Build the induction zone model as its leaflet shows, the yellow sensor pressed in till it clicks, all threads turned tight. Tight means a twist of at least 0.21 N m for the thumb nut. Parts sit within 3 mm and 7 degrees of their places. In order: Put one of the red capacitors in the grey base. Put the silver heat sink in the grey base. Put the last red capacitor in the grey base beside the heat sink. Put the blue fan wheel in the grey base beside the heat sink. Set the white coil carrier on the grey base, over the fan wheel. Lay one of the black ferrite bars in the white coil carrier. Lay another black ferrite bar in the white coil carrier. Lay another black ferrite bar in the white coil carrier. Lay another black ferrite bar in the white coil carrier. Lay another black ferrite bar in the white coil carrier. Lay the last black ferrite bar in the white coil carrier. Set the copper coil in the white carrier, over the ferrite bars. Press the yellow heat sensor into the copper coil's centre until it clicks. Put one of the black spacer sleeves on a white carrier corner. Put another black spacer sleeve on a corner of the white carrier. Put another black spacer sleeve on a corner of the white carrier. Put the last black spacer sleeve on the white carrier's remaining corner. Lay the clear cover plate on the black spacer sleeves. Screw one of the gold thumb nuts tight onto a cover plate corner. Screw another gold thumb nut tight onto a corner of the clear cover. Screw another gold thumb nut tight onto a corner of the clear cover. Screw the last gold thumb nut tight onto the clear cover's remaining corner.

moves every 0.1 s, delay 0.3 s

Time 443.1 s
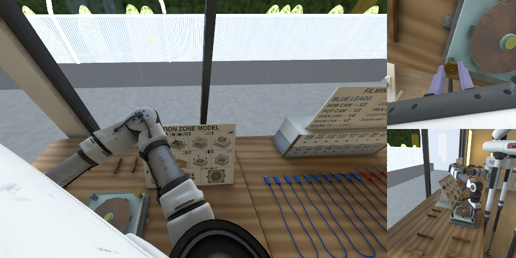C542 R401637261500600500583500556025e465565323

hold
R500499500500500500507
R500493502
R501488507500501500500
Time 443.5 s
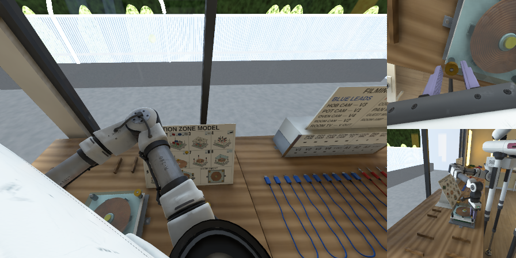C542 R401637261500600500583500555037e465565323

R503490522499502500500
R506497537498503500500
R508500547497503500500
R509500551497504500500
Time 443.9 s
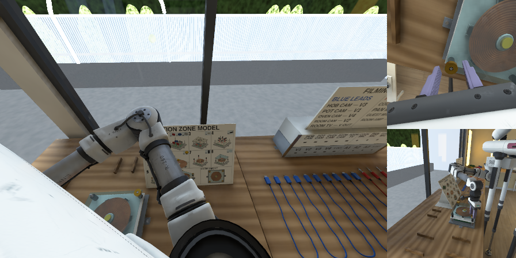C542 R401633263500600500584500555044e468564325

R509500553498504499500
R509500553498504499500
R509500553498504500500
R509500553498504500500e528508507
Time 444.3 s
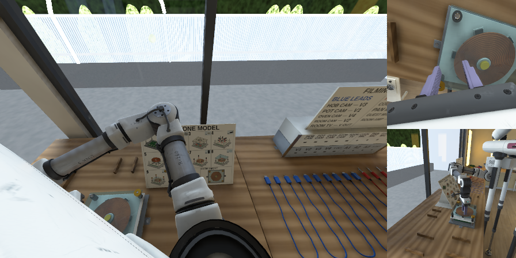C542 R405633286500600495587502549044e484565331

R508500553498503499500
R508500553498504499500
R509500553498504500500
R509500553498504500500
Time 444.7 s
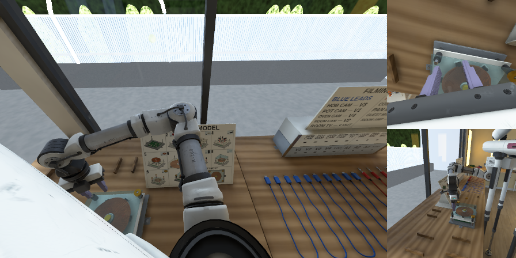C542 R408633306500600492589503545044e495569334

R508500553498504500500
R508500553498504499500
R509500553498504499500
R509500553498504499500
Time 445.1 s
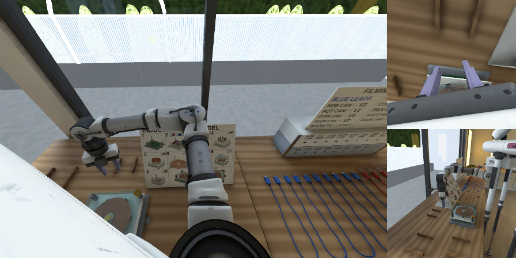C542 R412633332500599488592504539044e502570335

R512500552498504499500
R517500549498504500500
R529500539498504500500
R542500527498504499500
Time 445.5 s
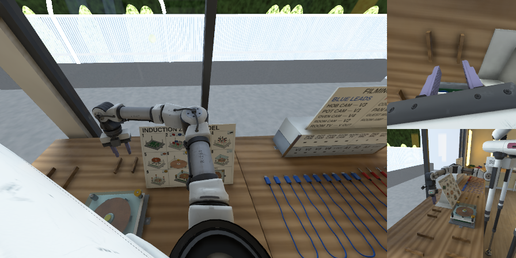C542 R416633352501599484594504534044e501572335

R551499516498504499500
R553499508498504499500
R554500505497504499500
R554500505497504498500
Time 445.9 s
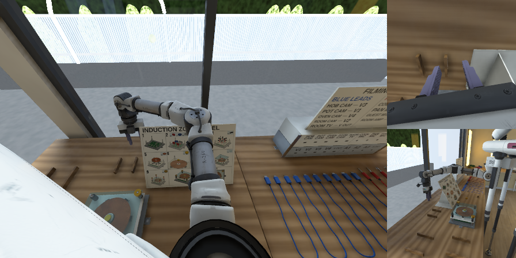C542 R430633367501598481596505528044e511573336

R554500506497504498500
R554500506497504499500e538503491
R554500506497503499500
R554500505497503499500
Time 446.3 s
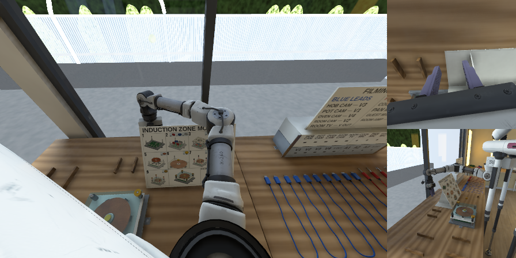C542 R453633370501597477597504522044e529572333

R554499505498504498500
R554500505498504498500
R554500506497503499500
R554500506497504499500
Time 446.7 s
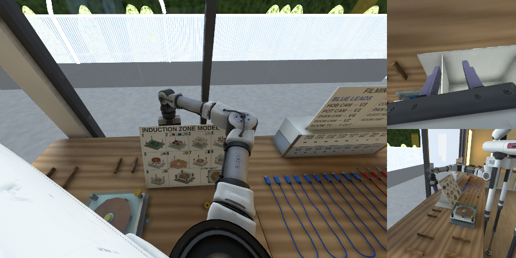C542 R477633373501596473599504517044e545572328

R554500506497504498500
R554499506498503498500
R550499506498503498500
R546500505498503499500e513496491
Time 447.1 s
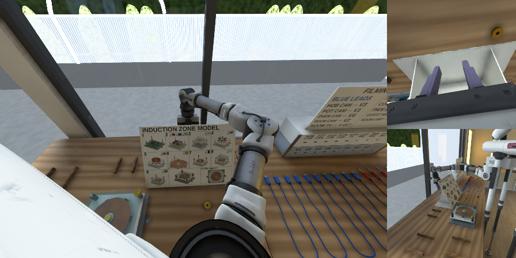C542 R500633375501595470599502511044e557572322

R535500503498502499500e507489494
R524500502499502499500e504490496
R511499502
hold
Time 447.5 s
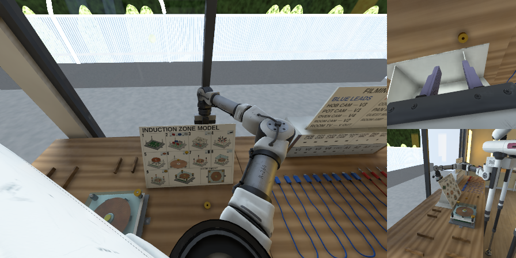C542 R521633377501594466600501506044e563570318

R500500500
hold
hold
R499502500
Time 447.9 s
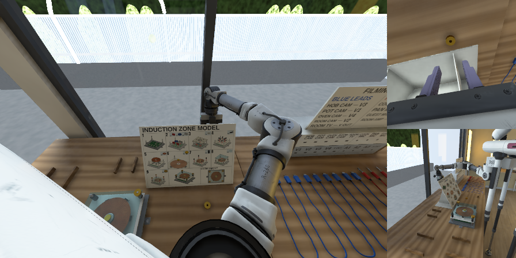C542 R525632378502594466600500505044e563568317

R496507499499499500500e495494503
R494514499499498500500e490486505
R494518499499498500500e487480505
R497519500e486480505
R502517501500501500500e486480504
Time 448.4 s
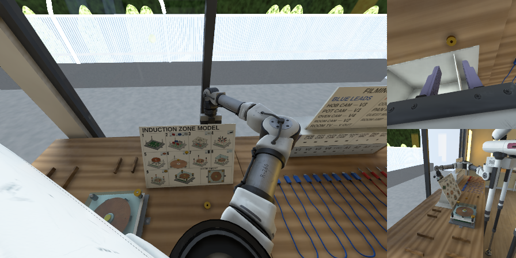C542 R524635378502594465600500507044e561566318

R505514502501502500500e488481502
R506509502502502500500e491484501
R504505502e495491500
hold
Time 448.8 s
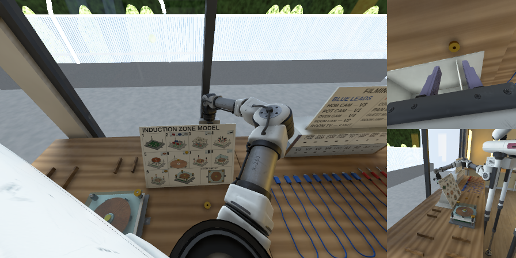C542 R524643378502594465600500506044e555558320

hold
hold
R502506500e504508500
R503513500e507516501
R504521500e506519502
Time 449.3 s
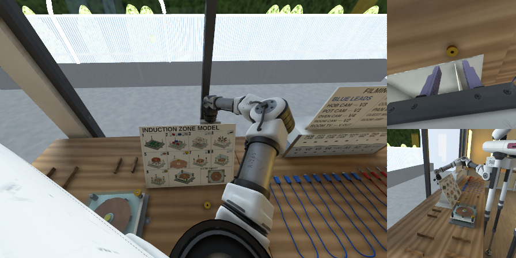C542 R525644378502594466600500505044e554555320

R503525501
R502523500
R500517500500500500460
R500509500500500500460
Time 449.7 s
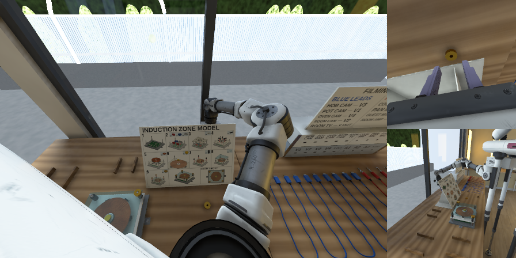C542 R526651378502594466600500505044e556563321

R500504500500500500460
hold
hold
R500499500500500500470
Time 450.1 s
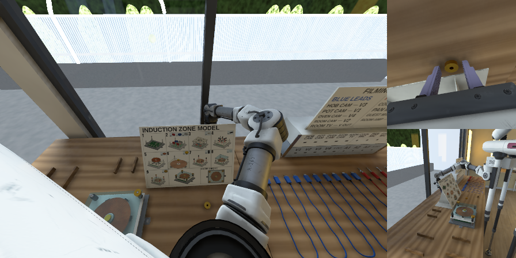C542 R526657378502594466600500505044e555566322

hold
R500500500
hold
hold
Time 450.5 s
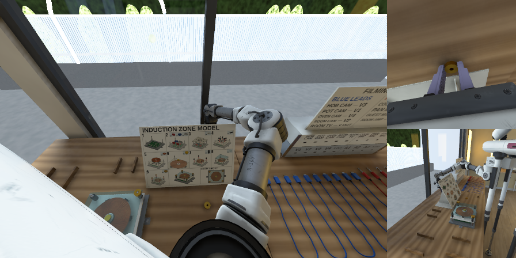C542 R526657379502594466600500505025e555566322

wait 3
R500491500
R500481500
R500467500
R499456500500499500500
R499448500
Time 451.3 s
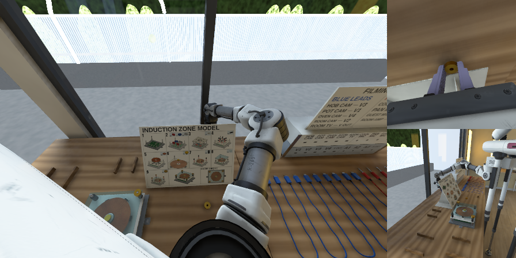C542 R526653378502594466600500505025e556563321

R498445499500498501500e503476489
R495445496501494502500e506480488
R491447492502490504500e507480487
R486448489503485505500e509484486
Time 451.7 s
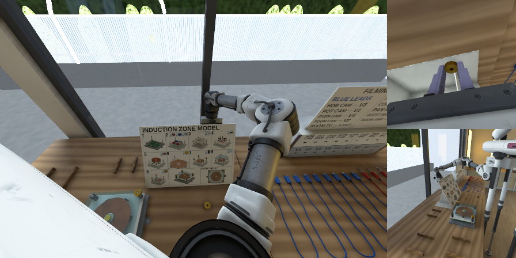C542 R526632378502594467600500507025e557553318

R482450486503480506500e509485485
R479453483504476507500e510489486
R476454481505473508500e510493487
R475456480505471508500e507491488
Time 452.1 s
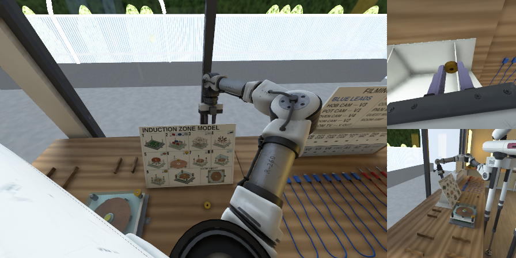C542 R520610374502596472596506528025e560545311

R474456480505471507500e503487489
R473457479506470507500
R472459478506469506500
R468468475506466505500
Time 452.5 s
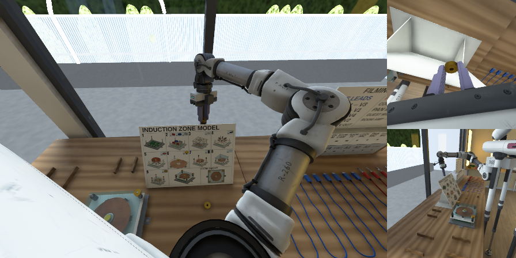C542 R508588364502598482571512570025e563540306

R464480472507464505500
R462496470507464504500
R462511469507465503500
R462523470507467502500
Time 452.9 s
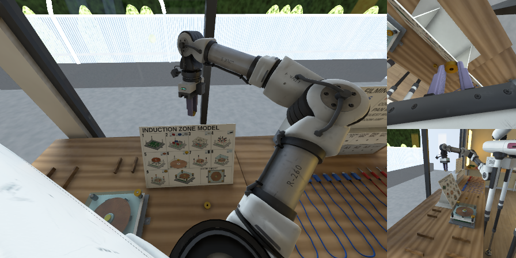C542 R496577355501600492533507594025e563537304

R463529470506469501500
R464531471506469499500
R465530471506470499500
R465530471506470498500e482518523
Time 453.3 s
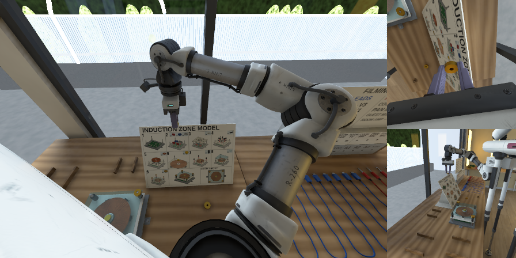C542 R480584342500600503483497599025e562541308

R464530471506470498500e476524528
R464531471506470497500e470518527
R465530471507470496500e465509523
R465530471507470495500
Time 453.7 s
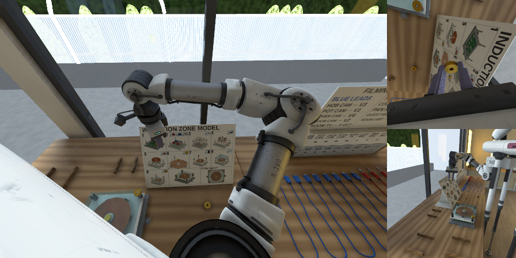C542 R465597329500599513441490580025e554548317

R464530471506471495500
R465530472506471494500
R465529472507471493500
R467528473507472493500
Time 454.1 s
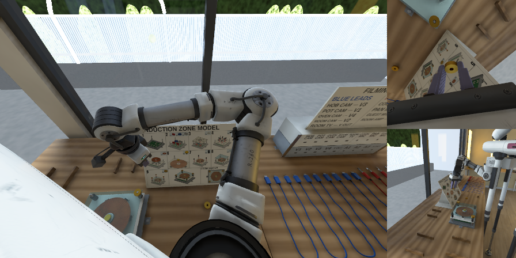C542 R449611317499597523412489546025e536551327

R470525475506475493500
R477519481504481495500
R484512488502488496500
R492506494501494498500
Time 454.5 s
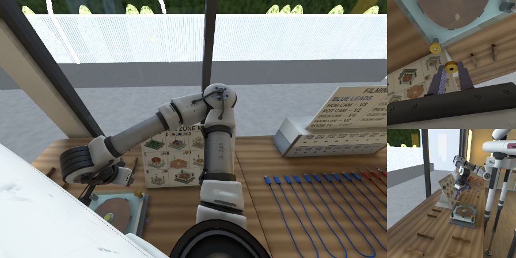C542 R435623305499595532400497506025e512551331

R498502498
hold
hold
hold
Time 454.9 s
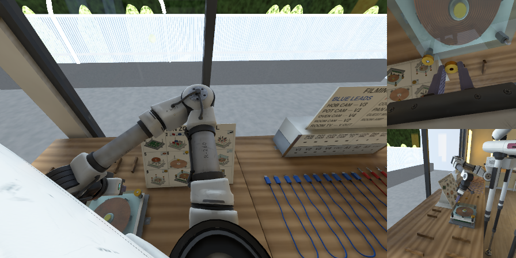C542 R431626302499594534400500495025e504552331

B496495500
B489488500
B481479500
B474472500
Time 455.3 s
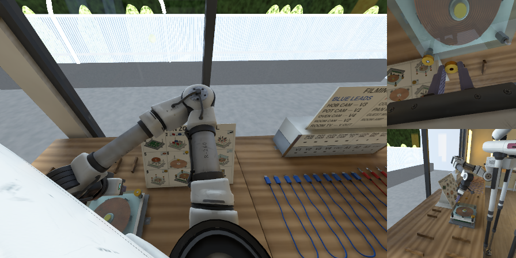C542 R431626301499594534400500495025e504551331

B470466500
B467463501
B467463501
B469465500
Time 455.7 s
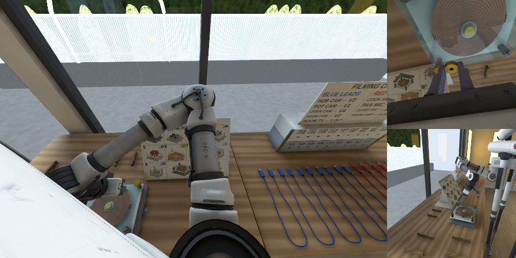C542 R431626302499594534400500495025e504552331

B473470500
B478476500
B486484500
B494493500
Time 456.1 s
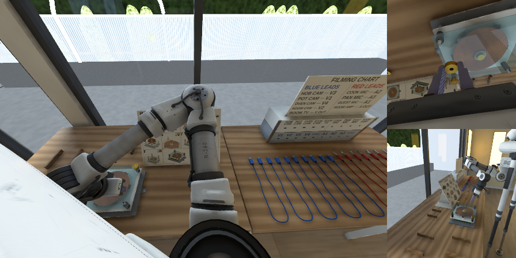C542 R431626302498594534400500495025e504552332

hold
hold
hold
hold
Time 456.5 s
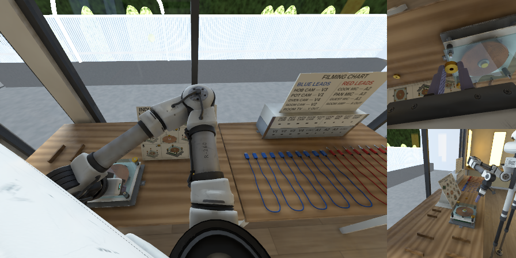C542 R431626302498594534400500495025e504551331

hold
hold
R499505500
R499509500
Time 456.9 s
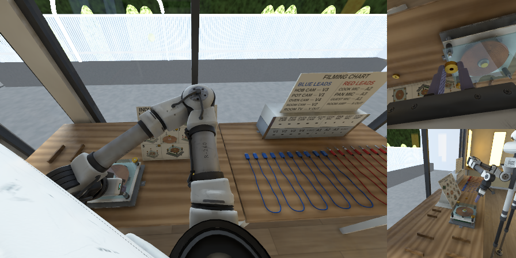C542 R431626302498594534400500495025e504552331

hold
R500502500
hold
hold
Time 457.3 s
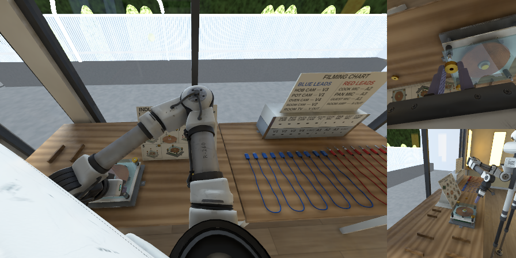C542 R431629302499594534400500495025e503553331

R500501500
R501503501
R501505501
R501506501
R501506501
R501505500
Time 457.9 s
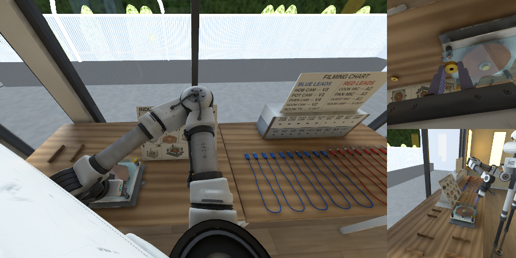C542 R431630302498594534400500495025e503553332

R501505500
R500505500
R500504500
R500500500
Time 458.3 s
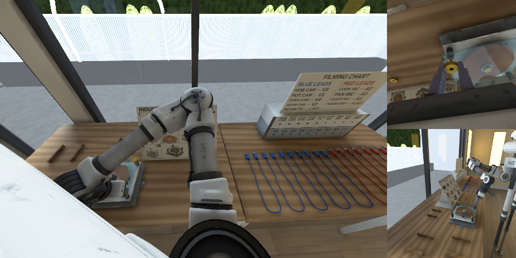C542 R431632302499594534400500495025e503554332

hold
hold
hold
hold
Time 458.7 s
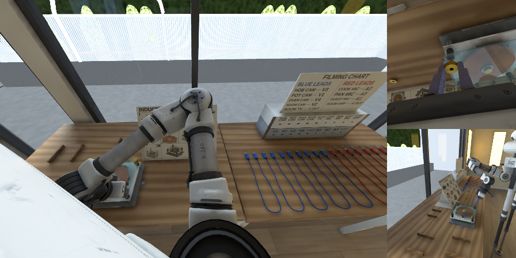C542 R431633302498594534400500495025e503555332

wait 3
R500501500
hold
R501501501
hold
R500501502
hold
R499501502
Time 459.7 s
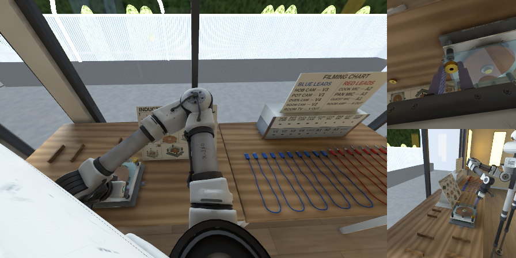C542 R431633302498594534400500495025e504555332

R499501501
R499502500
R500503500
R501504501
hold
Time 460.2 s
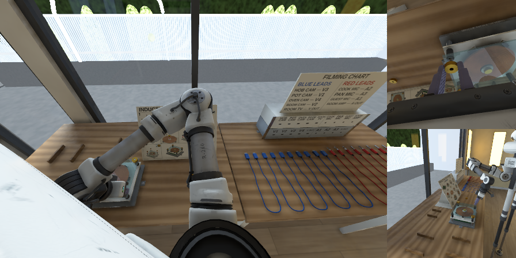C542 R431633302498594534400500495025e503555332

hold
hold
R500502501
R500504500
R500505500
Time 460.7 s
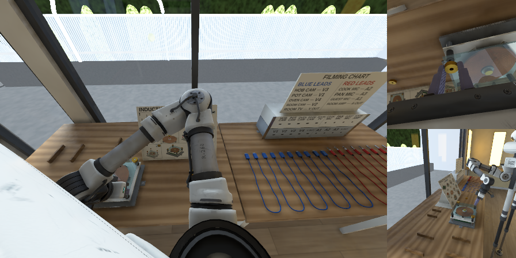C542 R431634302498594534400500495025e503555332

R501506500
R500500500
hold
hold
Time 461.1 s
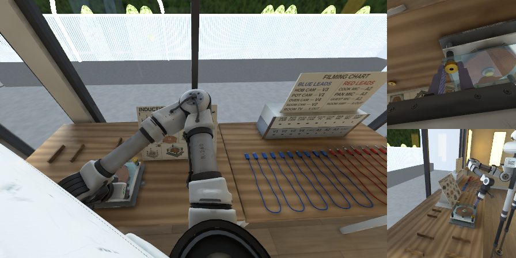C542 R431635302498594534400500495025e502556333

hold
hold
hold
R501500500500500500512
hold
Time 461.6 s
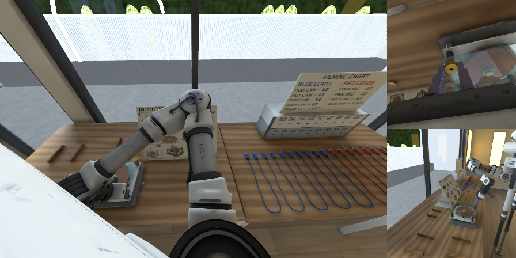C542 R431635302498594534400500495025e502556332

hold
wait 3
R499500500499500500500
R499500500497500500500
R500500500493500500500
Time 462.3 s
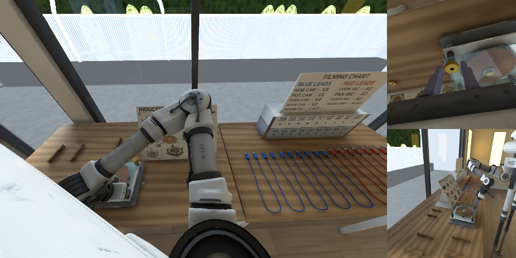C542 R431635302498594534400500495037e503556332

R500501500489500499500
R500501501485500499500
R500501500484500499500
R500500500484500500500
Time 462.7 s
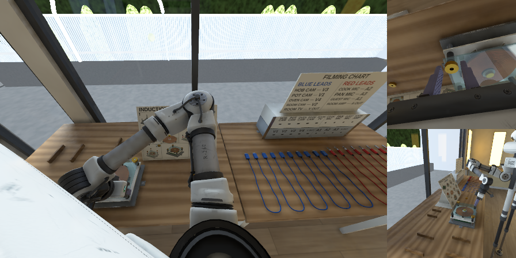C542 R431635302499597525400500495037e506558333

R500500500488500500500
R500500500492500500500
R500500499496500500500
R500500500
